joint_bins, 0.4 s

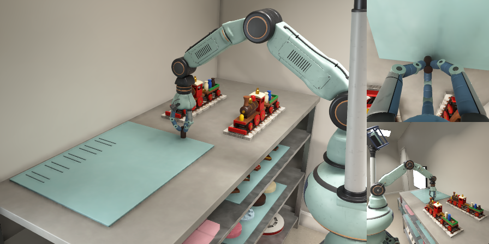R joints 0 43 77 0 53 22, 587 -4 56, 0 0 -100, 92 -38 0, 13, tips 0 -14 146, 13 7 146, -13 7 146. Torso joints 286. Base. Camera -189 1202 683, 50 -78 -39, -84 -54 1

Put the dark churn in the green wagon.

145 118 125 129 151 114 0 128 128 128 128 128 128 128 128 128 128 128 128 128
